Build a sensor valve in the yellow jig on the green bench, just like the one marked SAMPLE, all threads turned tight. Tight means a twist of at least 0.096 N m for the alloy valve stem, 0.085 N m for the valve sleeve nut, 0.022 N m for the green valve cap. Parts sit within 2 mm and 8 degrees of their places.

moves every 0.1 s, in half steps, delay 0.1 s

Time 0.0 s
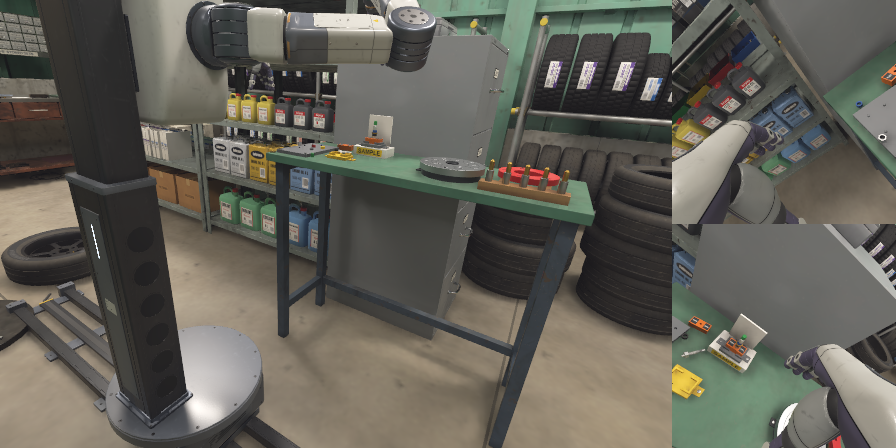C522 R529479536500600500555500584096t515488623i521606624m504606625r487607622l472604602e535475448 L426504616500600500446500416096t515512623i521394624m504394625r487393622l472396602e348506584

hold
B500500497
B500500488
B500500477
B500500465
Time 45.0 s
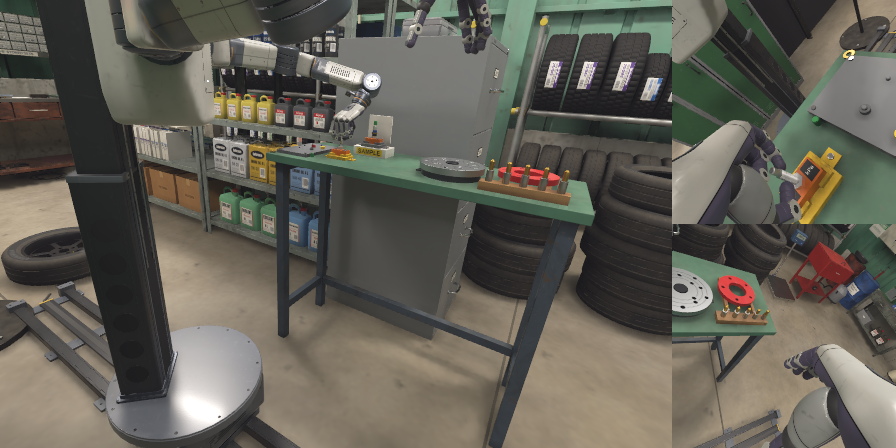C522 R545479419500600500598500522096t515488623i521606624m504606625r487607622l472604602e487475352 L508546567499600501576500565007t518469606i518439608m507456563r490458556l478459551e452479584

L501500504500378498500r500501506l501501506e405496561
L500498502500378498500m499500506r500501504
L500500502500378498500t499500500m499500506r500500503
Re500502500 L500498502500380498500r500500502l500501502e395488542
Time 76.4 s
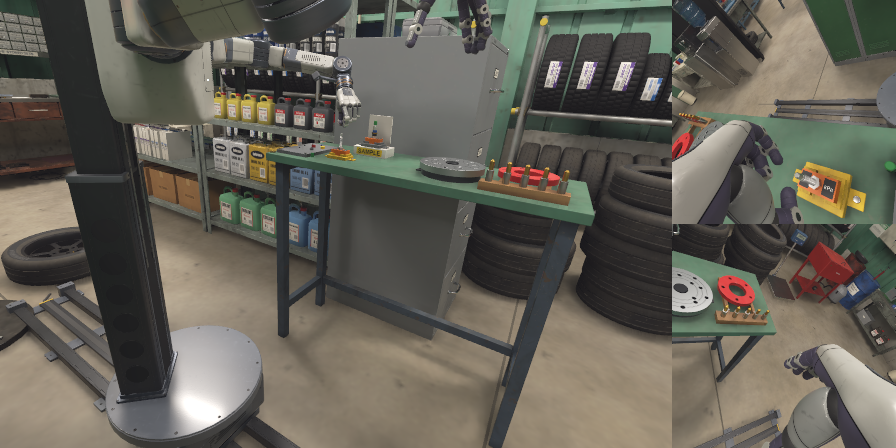C522 R545479419500600500598500522096t515488623i521606624m504606625r487607622l472604602e487474352 L508534570502600501471499596016t517474606i517431607m507456574r490459566l478461559e425475598

L492526543505414491500
L492528545505408491500
L494528545507408493500
L494528543507414493500
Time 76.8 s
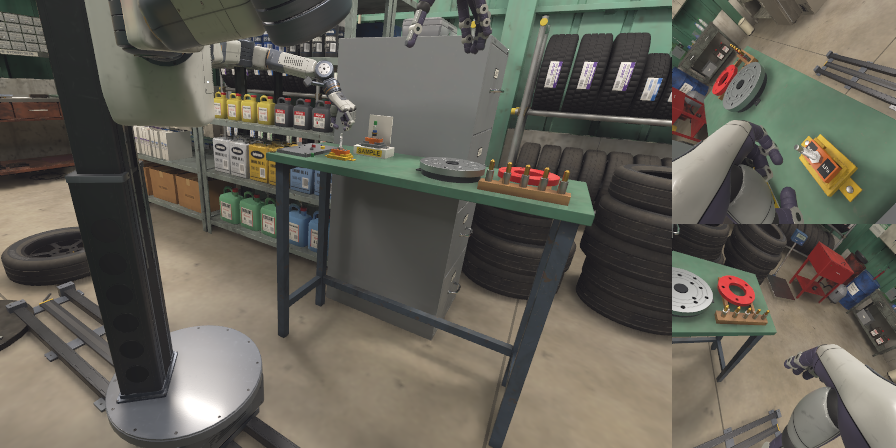C522 R545479419500600500598500522096t515488623i521606624m504606625r487607622l472604602e487475352 L507538578505600507424499565016t517474606i517431607m507456574r490459566l478461559e410475602

L495526539507418495500
L495526539508418497500
L497526539510416499500
L498526543510414499500
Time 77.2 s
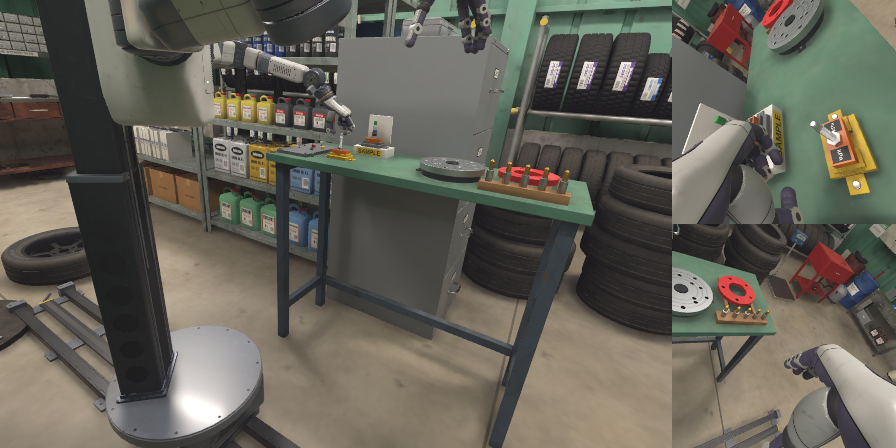C522 R544479419500600500598500522096t515488623i521606624m504606625r487607622l472604602e487475352 L506543586502599513402499517016t517474606i517431607m507456574r490459566l478461559e403475602

L498528545512410498500
L498528549512406500500
L498528549510406503500
L498526547509410505500
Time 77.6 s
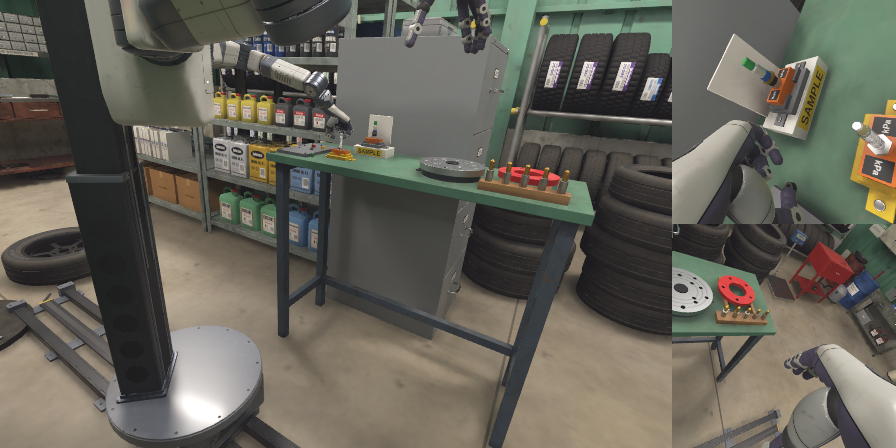C522 R544479419500600500598500522096t515488623i521606624m504606625r487607622l472604602e487475352 L504549596491598518412500453016t517474606i517431607m507456574r490459566l478461559e411477602

L498524543509420505500
L498520533507436505500
L497516527505450505500
L498510514503470504500
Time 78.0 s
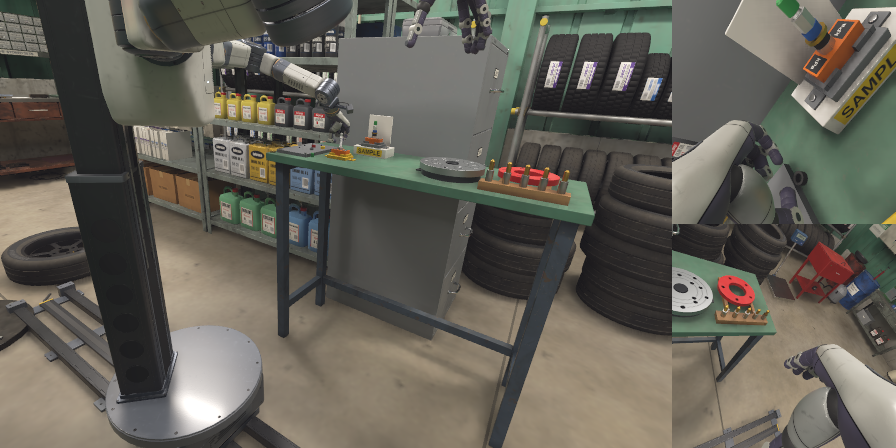C522 R545479419500600500598500522096t515488623i521606624m504606625r487607622l472604602e487475352 L503553602480597515440500420016t517474606i517431607m507456574r490459566l478461559e423478599

hold
hold
L500500500
hold
L500506502500498500500
